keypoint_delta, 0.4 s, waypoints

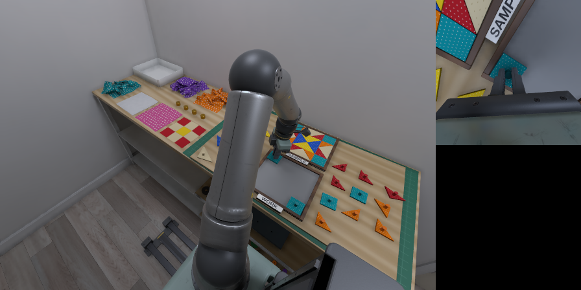R 259 626 536, 0 100 0, 1 0 -100, 12. Base. Camera 1486, 0 72 69, 100 0 0

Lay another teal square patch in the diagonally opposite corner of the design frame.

R498503500499500491499501514 B499500500
